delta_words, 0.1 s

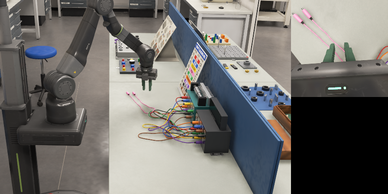R 37 828 1947, 5 98 17, 97 -1 -25, 24. Base. Camera 1786, 1 41 91, 100 -3 0

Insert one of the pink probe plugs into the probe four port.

R left 41 down 15 away 46 ccw 14 tipleft 1 B500500500
